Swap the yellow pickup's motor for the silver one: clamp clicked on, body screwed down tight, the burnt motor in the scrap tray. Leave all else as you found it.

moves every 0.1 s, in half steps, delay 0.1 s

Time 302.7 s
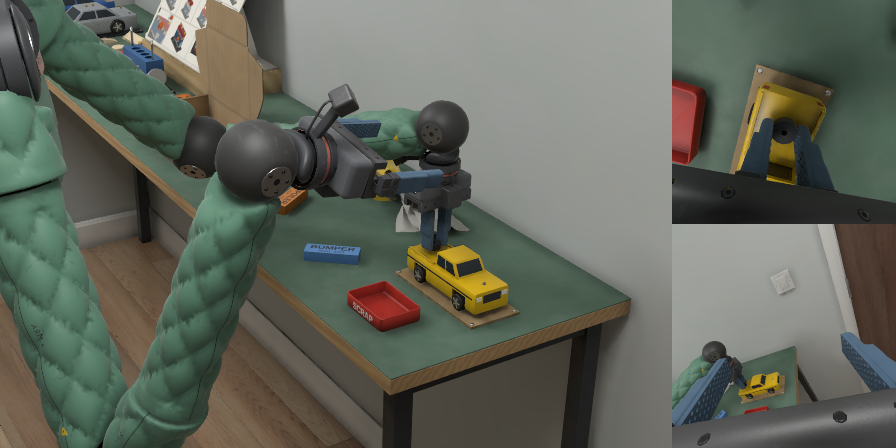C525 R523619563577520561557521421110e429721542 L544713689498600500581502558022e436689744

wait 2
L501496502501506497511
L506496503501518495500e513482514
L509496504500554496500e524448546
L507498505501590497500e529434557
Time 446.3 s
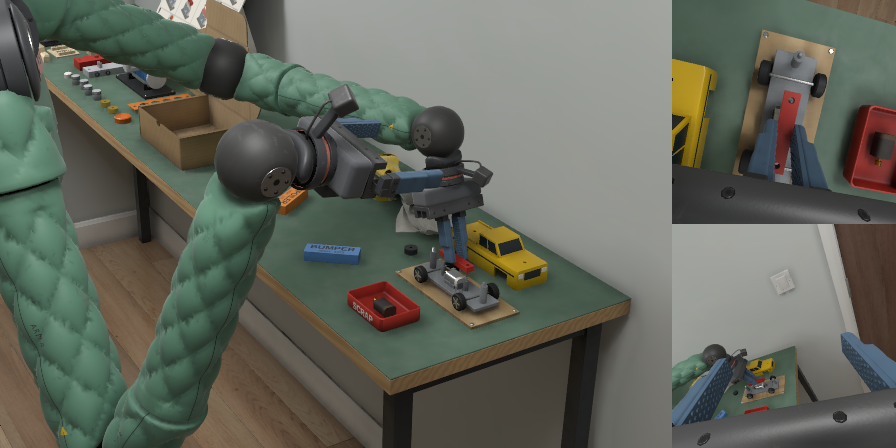C525 R523619563577520561557521421110e429721542 L553713675516595473414500449015e445658768

L496512500503500501500
L497514502
L497512502
L497512502
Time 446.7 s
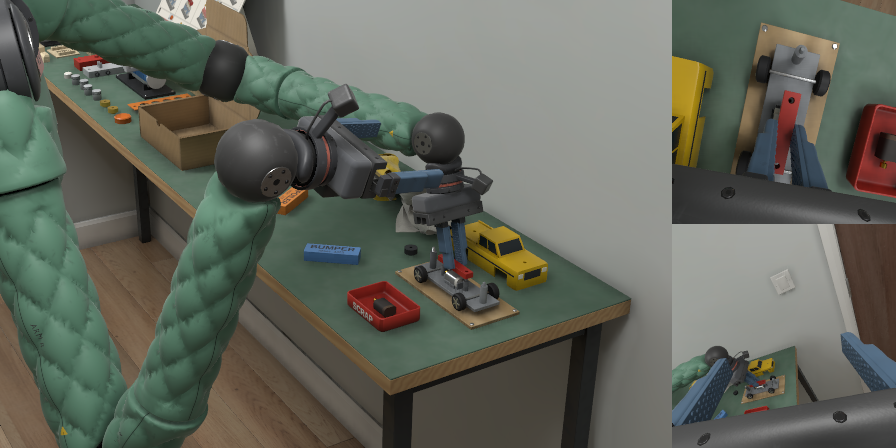C525 R523619563577520561557521421110e429721542 L552717675515595474414500449015e445659768

L498512501
L498514501
L498520501
L498522501
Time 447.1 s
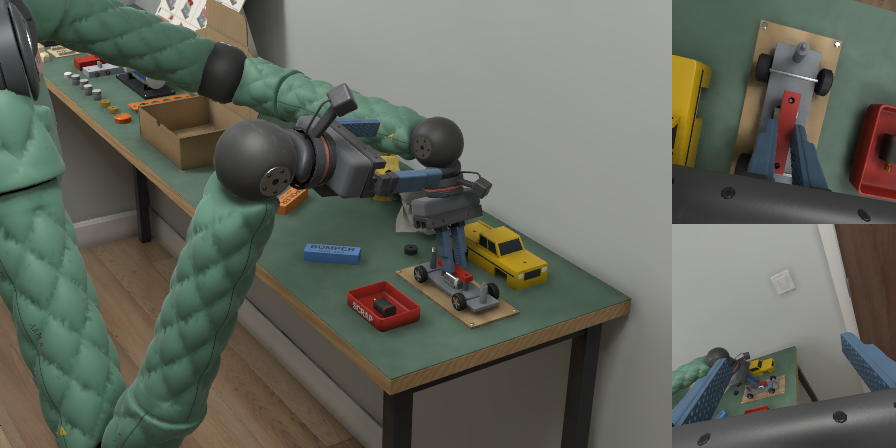C525 R522619563577520561557521421110e429721542 L552718675516595474414500449015e444660767

L498526501
hold
hold
L497520499
L497516499
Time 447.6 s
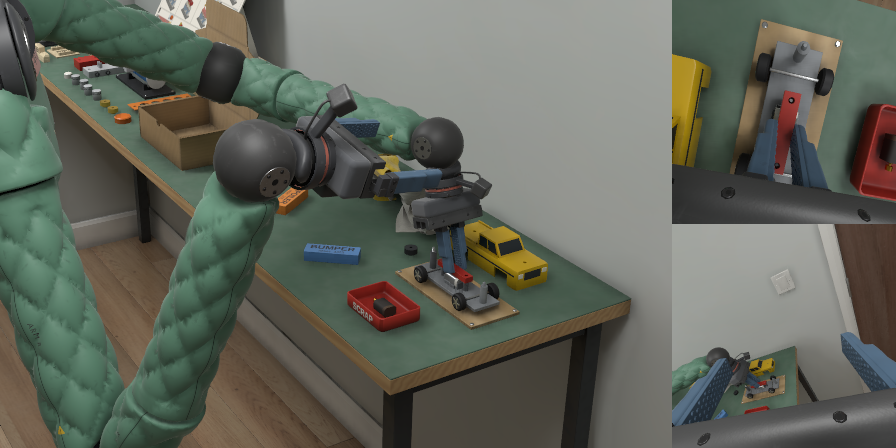C525 R522619563577520561557521421110e429721542 L552718675516595474414500449015e444660767

L497510499
L497502499
L497498499
L497494499
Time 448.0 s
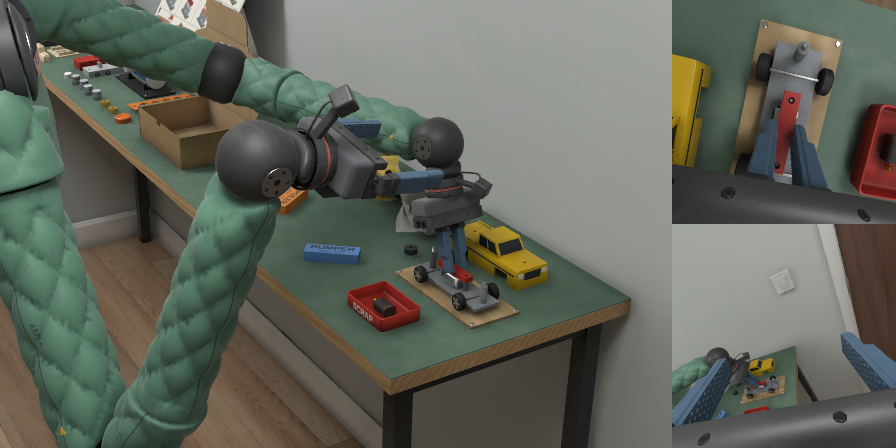C525 R523619563577520561557521421110e429722542 L552718675516595474414500449015e444660767

hold
hold
L497494499503500501513
hold
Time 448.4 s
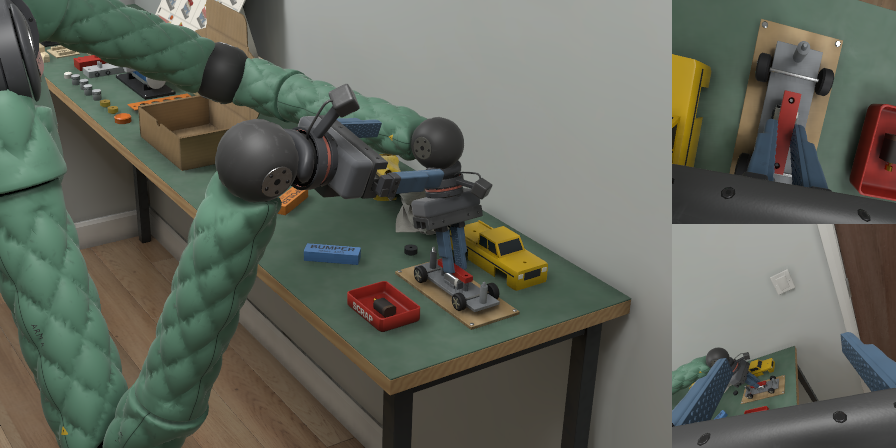C525 R523619563577520561557521421110e429721542 L552718675516595474414500449015e444660768

hold
hold
L498496504500500500500
L498498504
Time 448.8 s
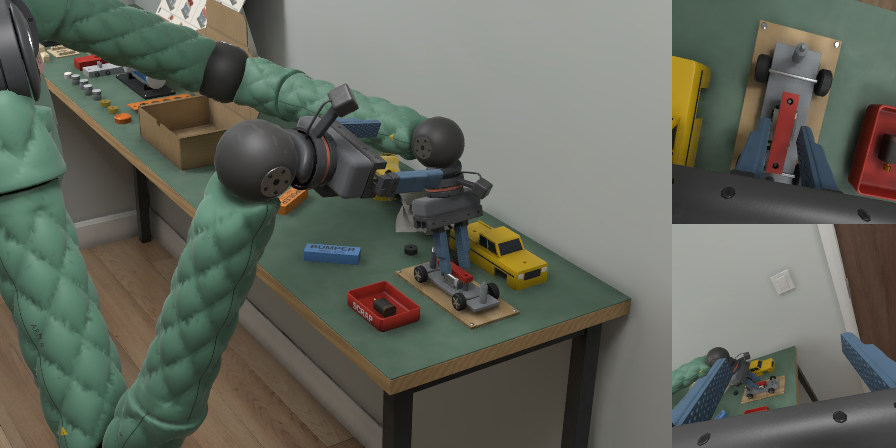C525 R523619563577520561557521421110e429721542 L552718675515596475414500449028e445659767

L497494502
L498488501
L500476504
L503464510
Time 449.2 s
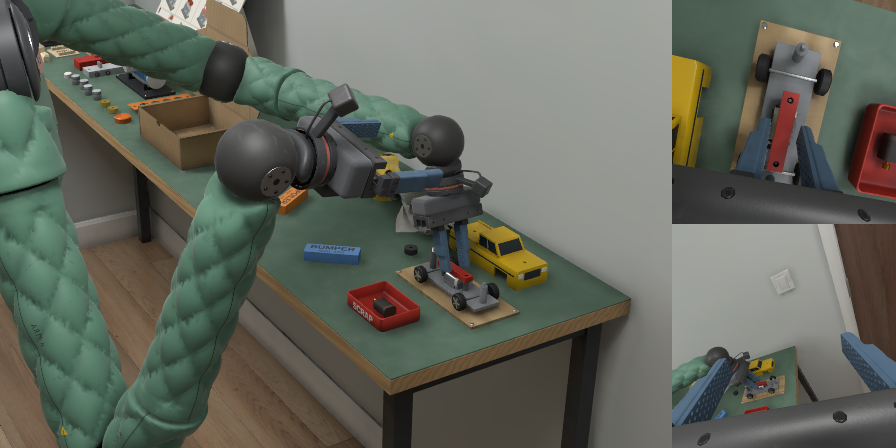C525 R523619563577520561557521421110e429721542 L552717675515595475414500449028e445659768

L513458522497500499500
L524458537496500498500
L536468553496500498500
L546480566494500497500
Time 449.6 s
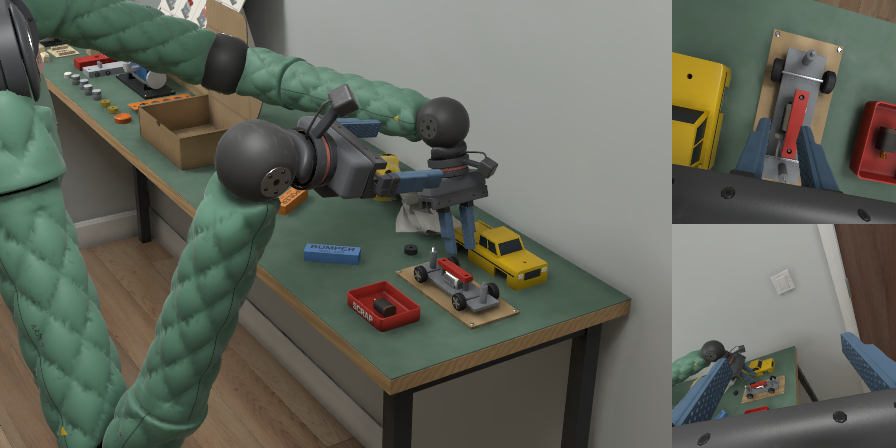C525 R523619563577520561557521421110e429721542 L556710679516595473414500449028e445655770

L550492573494500497540
L551496575494500497540
L545500564495500496540
L536506553495500496540
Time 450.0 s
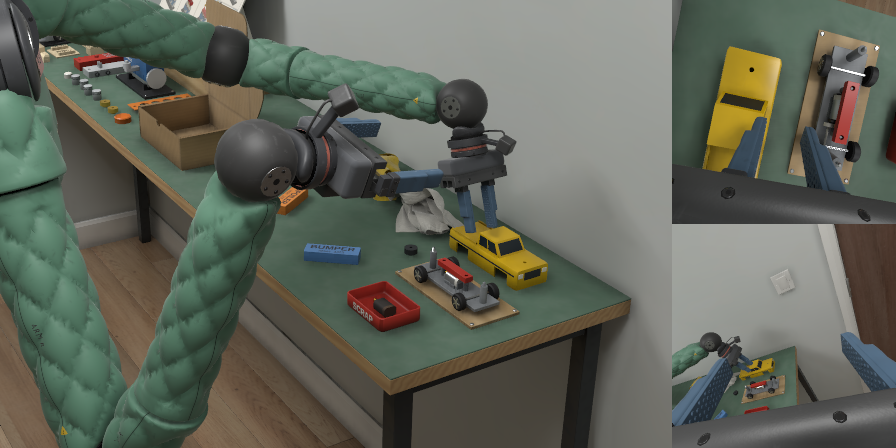C525 R523619563577520561557521421110e429721542 L566707694518593469414499449046e445653772

L526508540496500498528
L513508527499500498500
L505504513
hold
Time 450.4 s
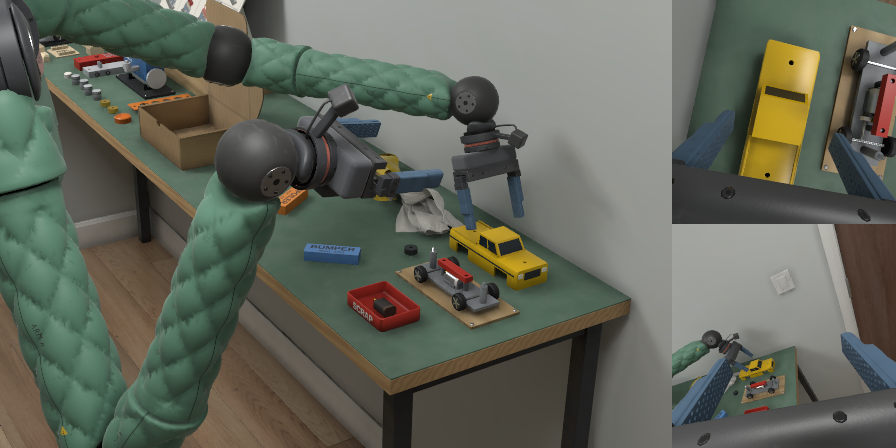C525 R523619563577520561557521421110e429721542 L573709703519592467414499449095e445653772

hold
hold
L499508498
L501520497
L500528496
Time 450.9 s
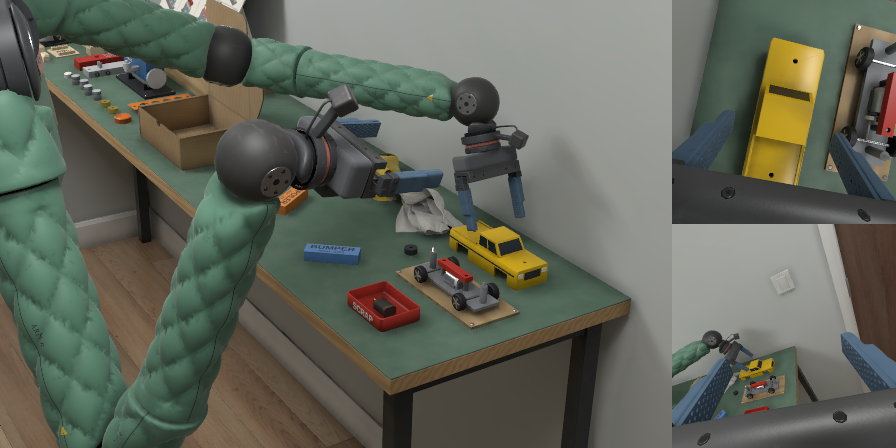C525 R523619563577520561557521421110e429721542 L573710704519592467414500449095e446653771

L501532495
L501538495
L502540492
L501532495
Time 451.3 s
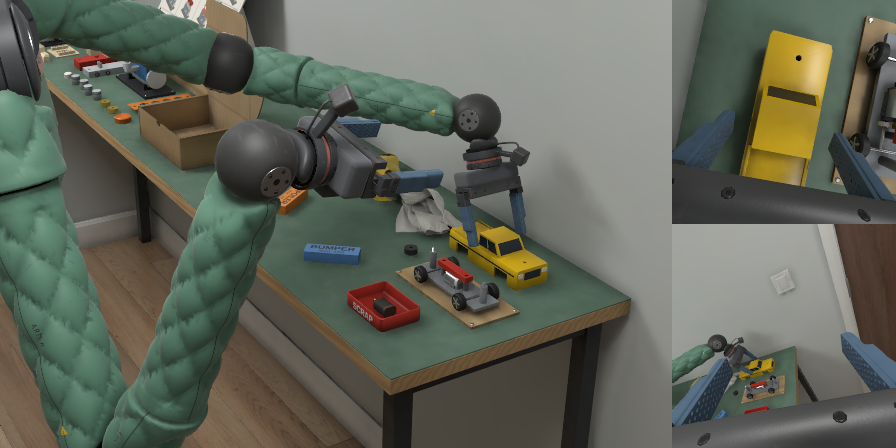C525 R523619563577520561557521421110e429721542 L574718702519592467414500449095e446656768

L501522497
L499514498
L497510499
hold
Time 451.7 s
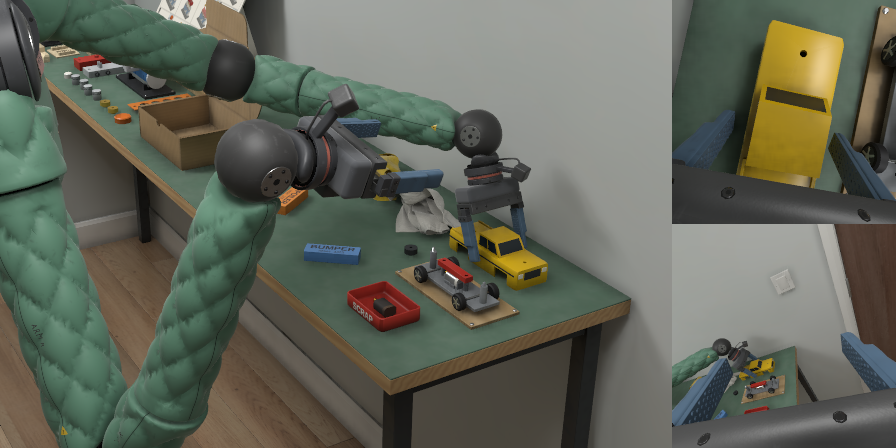C525 R523619563577520561557521421110e429721542 L575724701519592467414500449095e447658766

hold
L498496501499500498472
hold
hold
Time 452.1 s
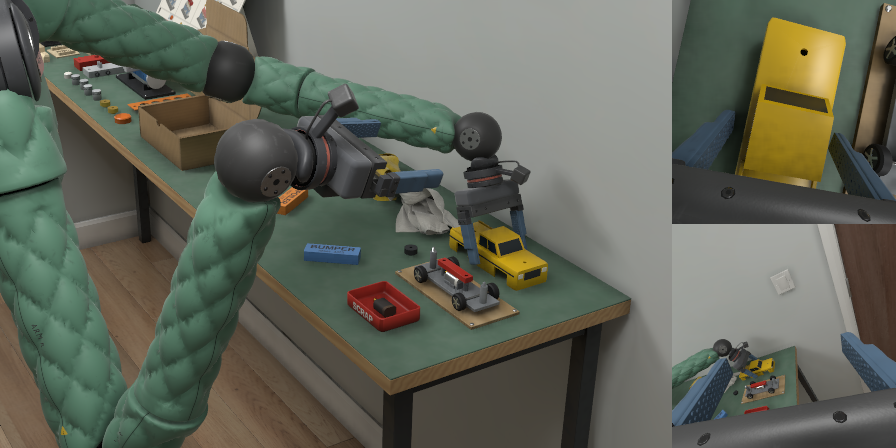C525 R523619563577520561557521421110e429721542 L575725701520592467414500449095e446659766

hold
hold
hold
L497496499500500500495
hold
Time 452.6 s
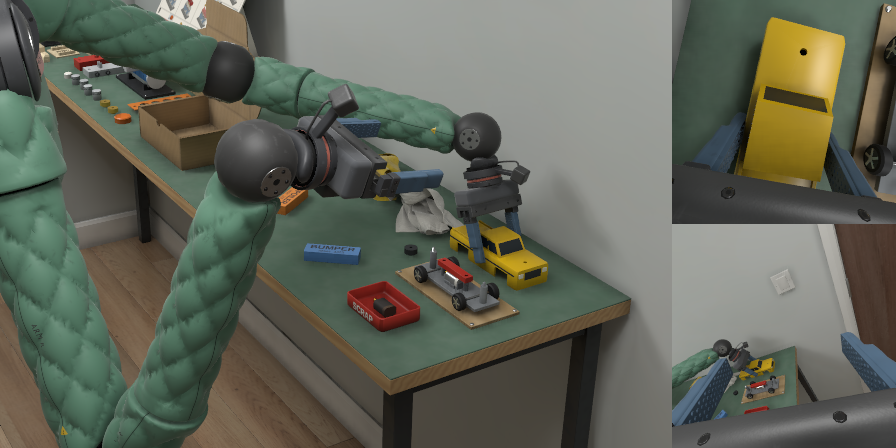C525 R523619563577520561557521421110e429721542 L575725701520592467414500449072e446659766

hold
L497496502
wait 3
L498490501
L497480499
L492464493
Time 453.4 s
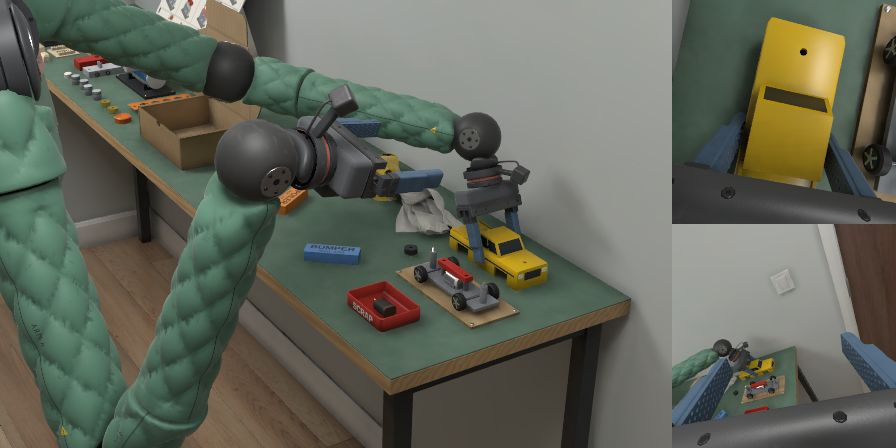C525 R523619563577520561557521421110e429721542 L575725701520592467414500449072e446659766

L483450482
L471440466500500500500
L459434454
L451438443
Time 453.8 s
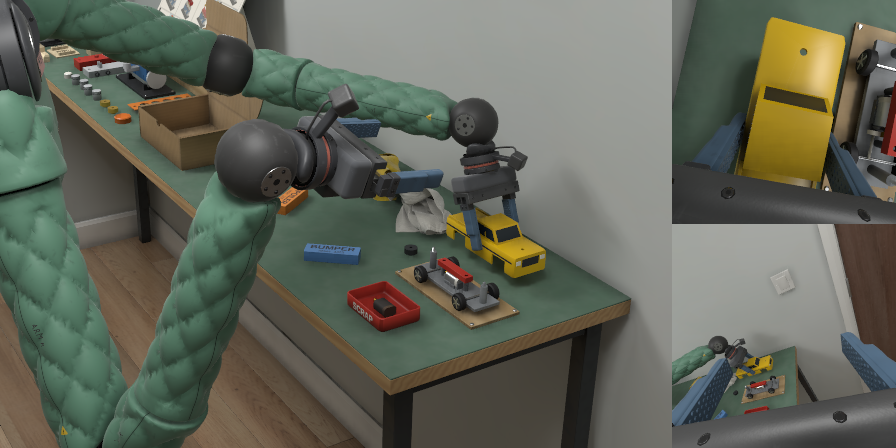C525 R523619563577520561557521421110e429721542 L572716697520592467414500449072e446656769

L446448435
L442464428
L443480429
L452506442
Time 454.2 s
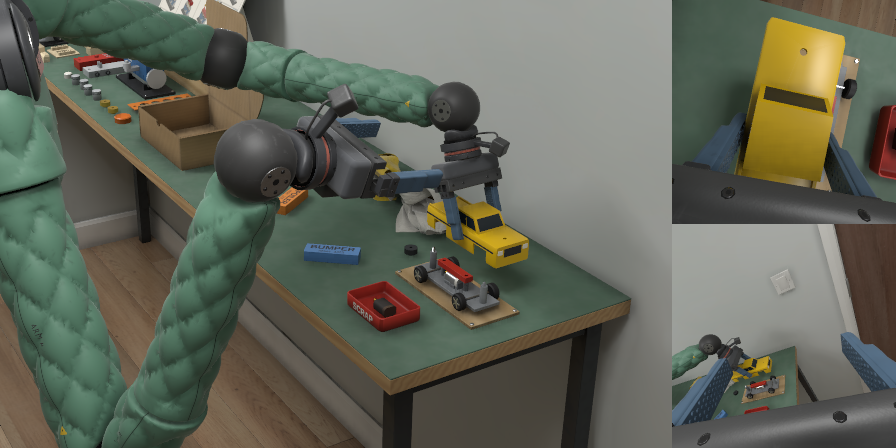C525 R523619563577520561557521421110e429721542 L561705683520592467414500449072e444654772

L465526460
L481538479
L490542492
L495532499
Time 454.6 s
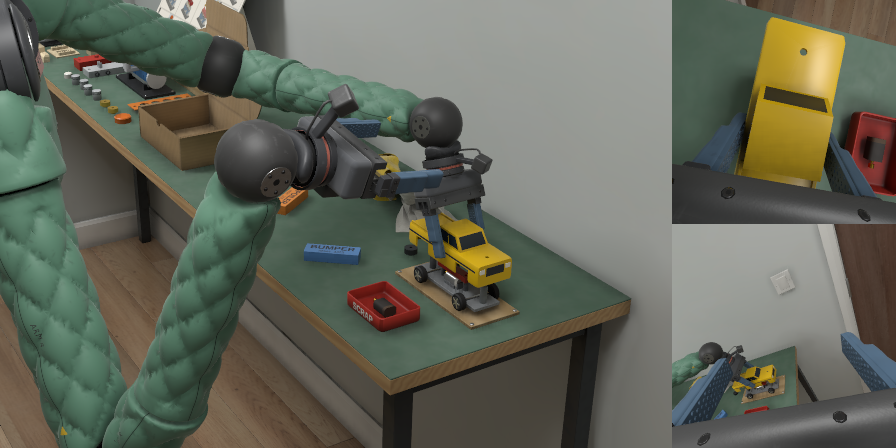C525 R523619563577520561557521421110e429721542 L554710674520592467414500449072e443658770

L496518500
hold
hold
L498496501
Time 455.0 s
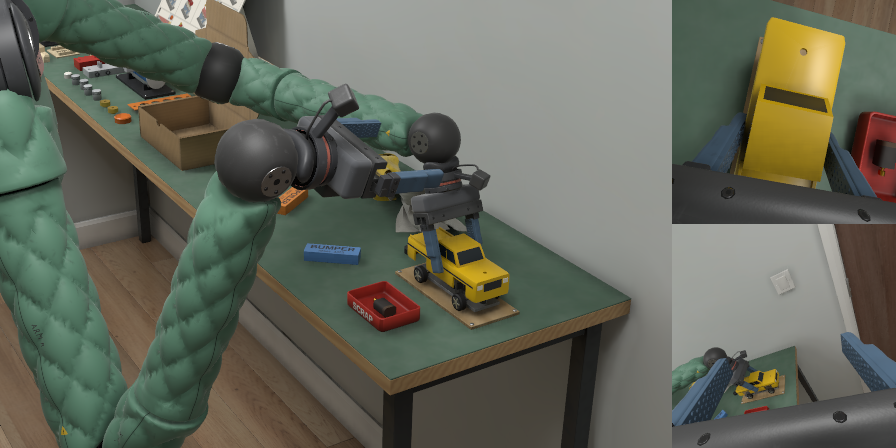C525 R523619563577520561557521421110e429721542 L553716673520592467414500449072e442660769

hold
L498498501
L498502501
L497506502
L497508502
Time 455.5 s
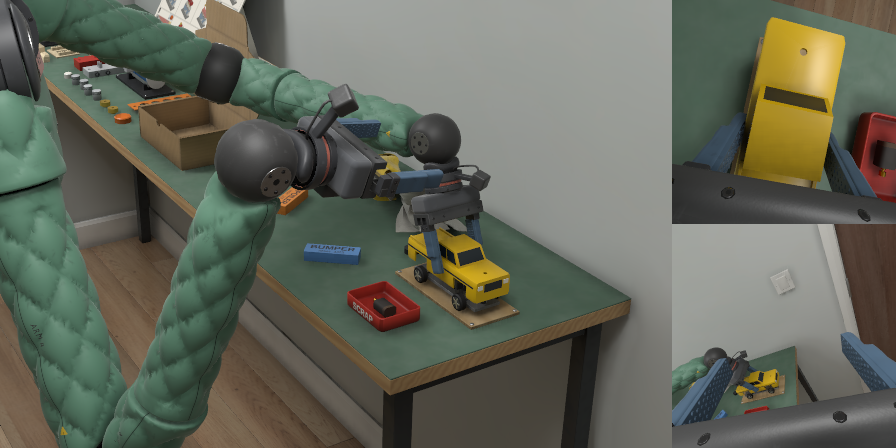C525 R523619563577520561557521421110e429721542 L553716673520592467414500449072e443661769

L497508502
L498508501
L498508501
L498508501
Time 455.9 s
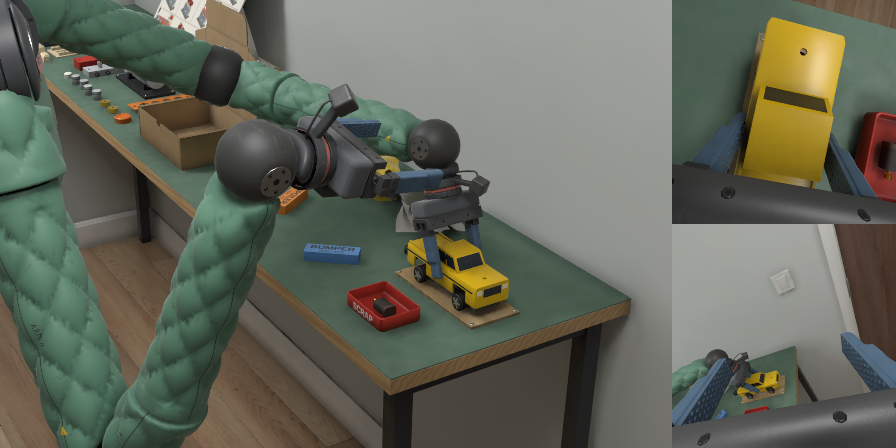C525 R523619563577520561557521421110e429721542 L553719673520592467414500449072e442662768

L497508502
L497496502
hold
hold
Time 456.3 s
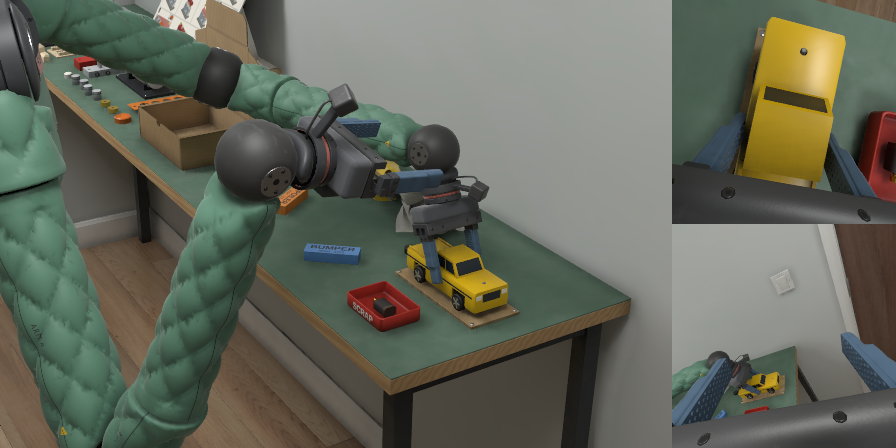C525 R523619563577520561557521421110e429721542 L553720673520592467414500449072e442662768

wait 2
L498496501
hold
L498498501
L498502501
L497506499
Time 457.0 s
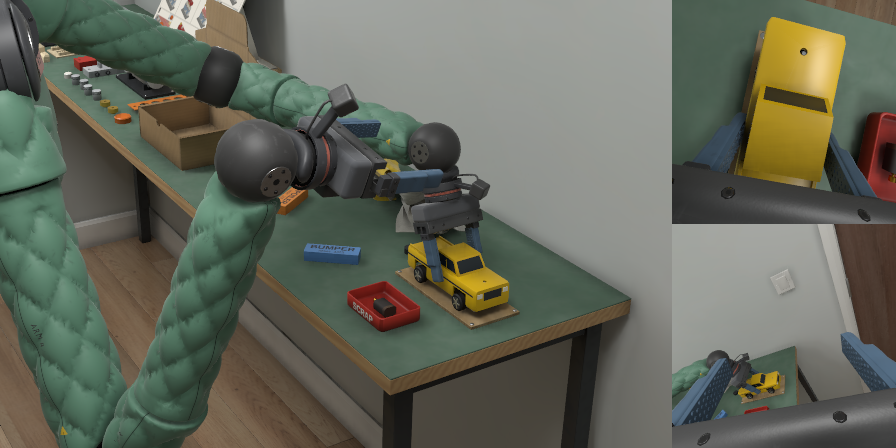C525 R523619563577520561557521421110e429721542 L554720673520592467414500449072e442662768

L496506500
L498504501
L498502501
hold
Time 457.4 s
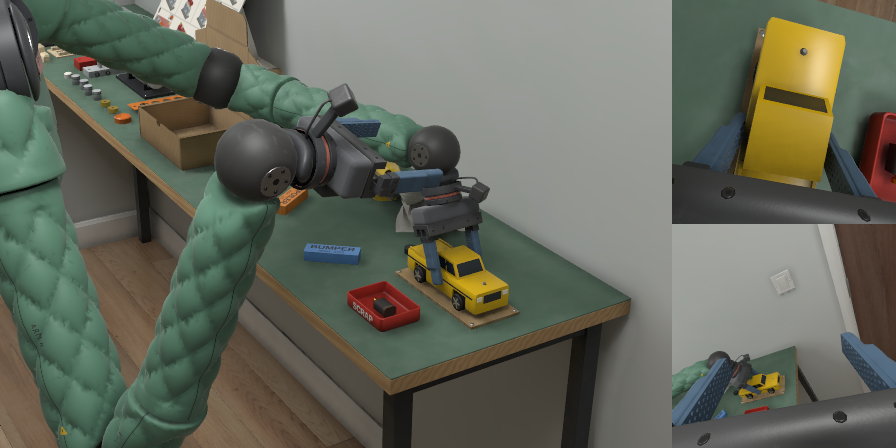C525 R523619563577520561557521421110e429721542 L553721673520592467414500449072e442663768

hold
L498498501
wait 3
L497496502
hold
hold
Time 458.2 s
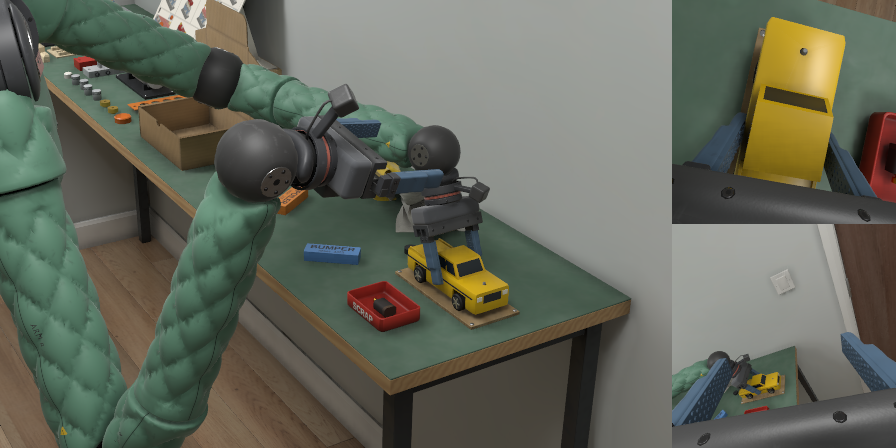C525 R523619563577520561557521421110e429721542 L553721673520592467414500449072e442663768

hold
L497496499500500500516
hold
hold
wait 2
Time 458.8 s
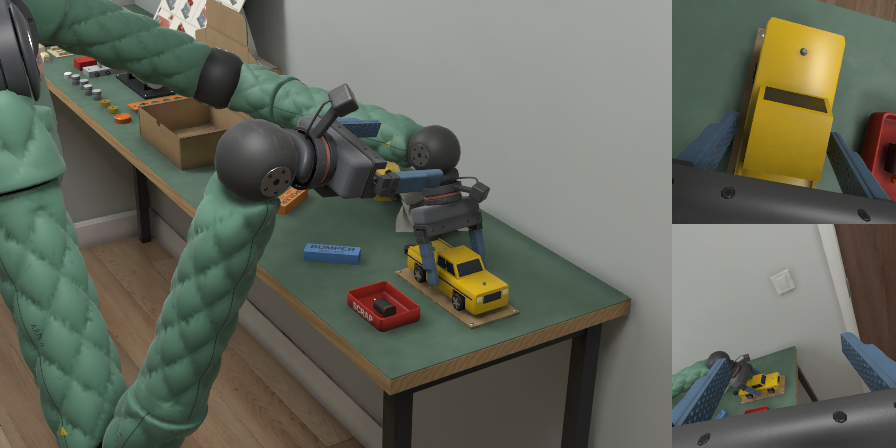C525 R523619563577520561557521421110e429721542 L553721673519592467414500449088e442662768

L498492501
L498484501
L497462502
L497442502
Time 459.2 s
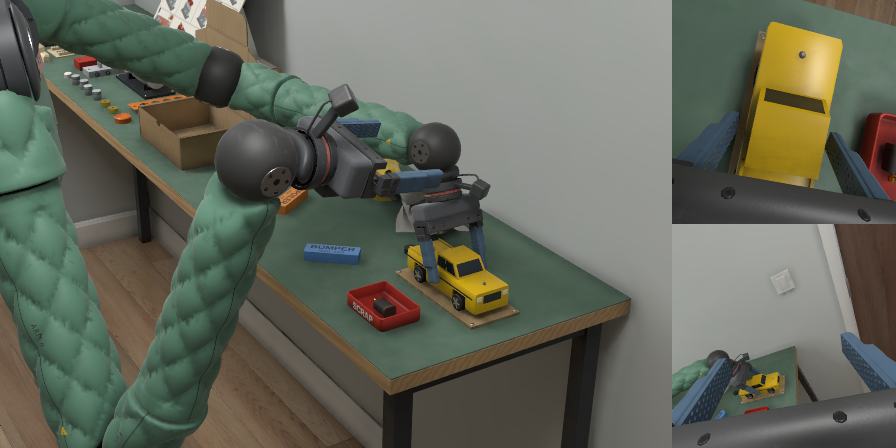C525 R523619563577520561557521421110e429721542 L553719673519592467414500449088e442662768

L495428507501496502500
L493428511502492503500
L488444523503484505500
L484470532505476509460
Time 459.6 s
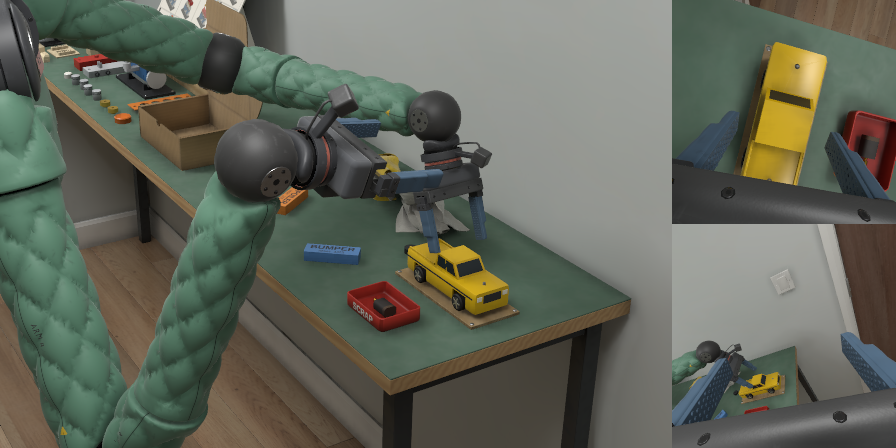C525 R523619563577520561557521421110e429721542 L553705675520593469416499445088e443656771

L481490543506472510460
L480500544506470510460
L477508548509466511476
L477508548509466511500
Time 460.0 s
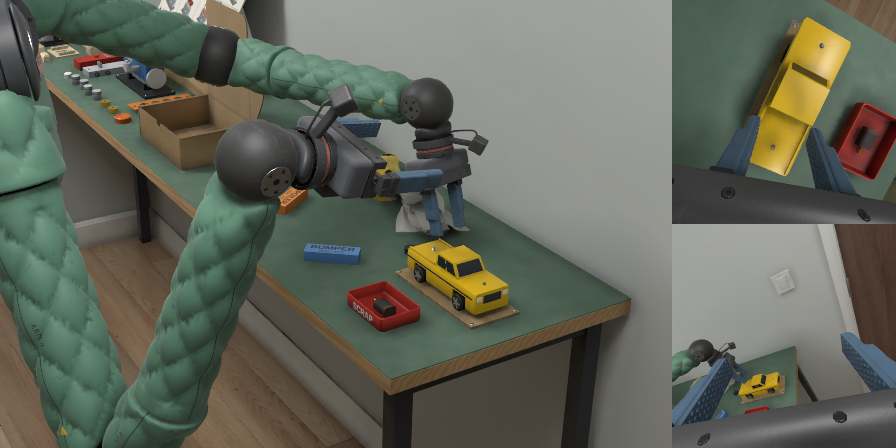C525 R523619563577520561557521421110e429721542 L549704684518596477430496428040e441654776

L477506548508466514500
L478506545507468512500
L477506548507468512500
L476508546507468512500
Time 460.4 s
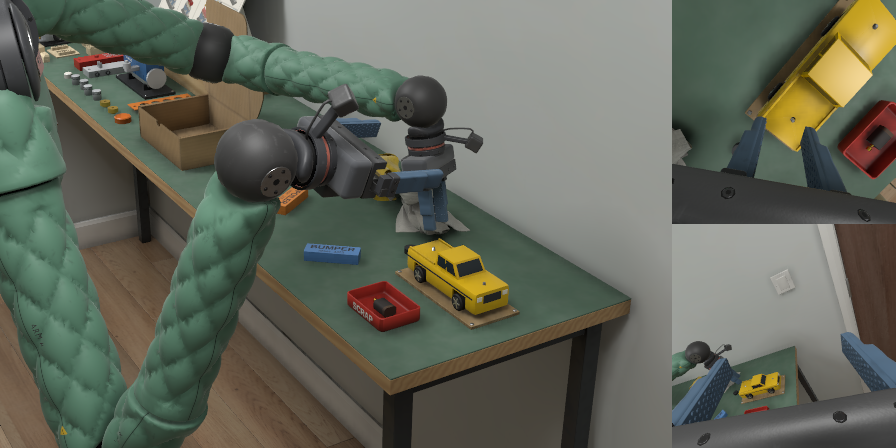C525 R523619563577520561557521421110e429721542 L544706694514598487451495413036e438653779

L476506546507466512500
L476508546510466513500
L476512546509468511500
L479518543507470512500
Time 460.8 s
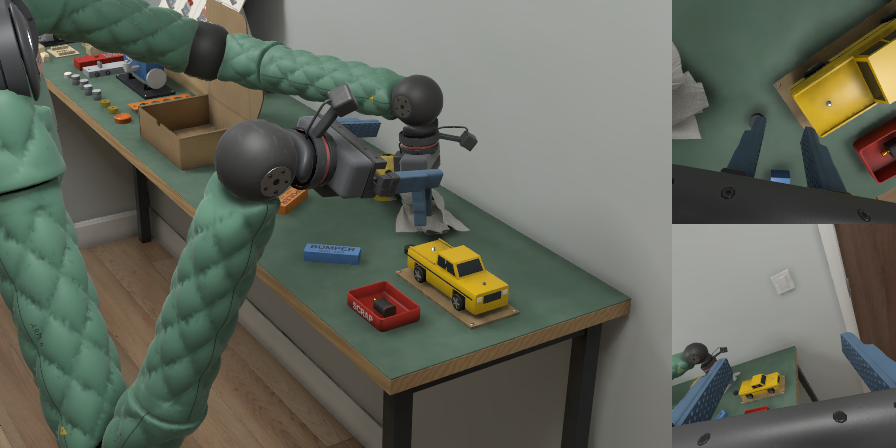C525 R523619563577520561557521421110e429721542 L540708703507600495475497403036e435653782

L482526536506474510500
L486534527504480507500
L488534519502488503500
L492524510501494502500
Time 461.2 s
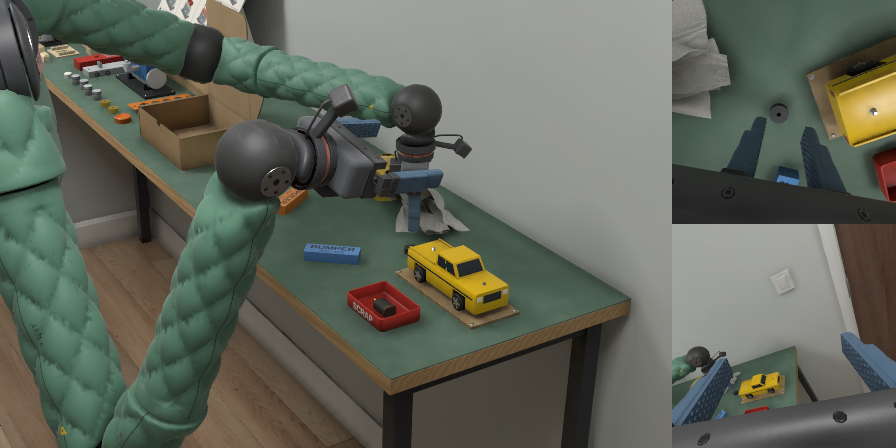C525 R523619563577520561557521421110e429721542 L536715711501600499492500400036e432655783

L496512505
hold
hold
hold
L497508499
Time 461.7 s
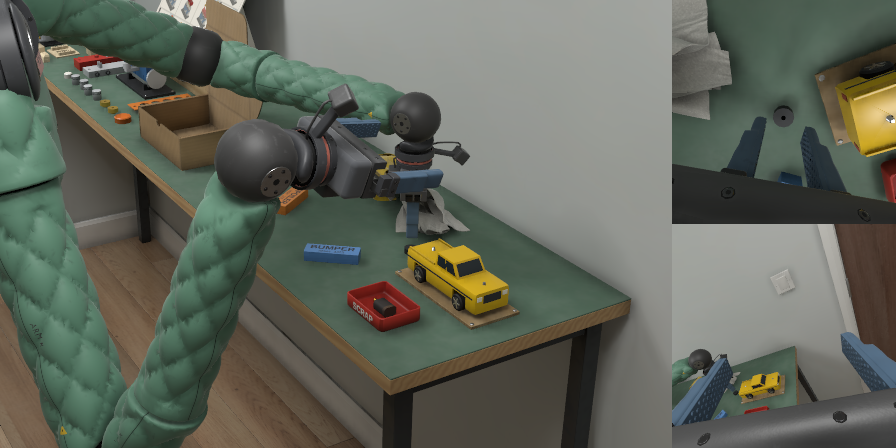C525 R523619563577520561557521421110e429721542 L536717711500600500494500400036e431656783

L497520502500498500500
L497530502
L498534501
L498532501
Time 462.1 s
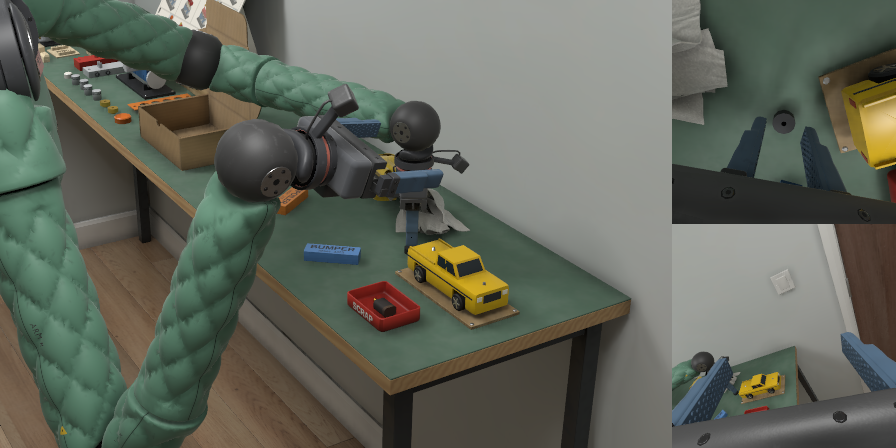C525 R523619563577520561557521421110e429721542 L536723711500600500495500400036e431658782

L498522501
L498512501
L496506500
L497502502
